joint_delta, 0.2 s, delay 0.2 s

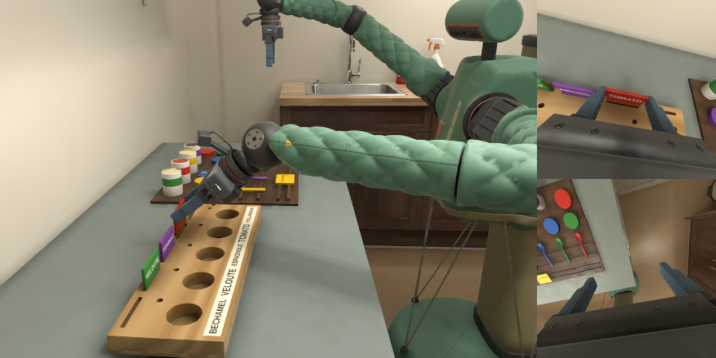R joints 133 46 -109 102 -60 97 -127, 703 -231 294, 0 0 -100, 0 -100 0, 110. L joints 121 80 -119 108 66 -45 38, 824 574 84, 79 -2 -62, -2 -100 0, 69. Torso joints 476. Base. Camera 595 1368 429, 7 -94 -34, -100 -7 -1

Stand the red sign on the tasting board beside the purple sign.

L496501500501496503502490 B500500500
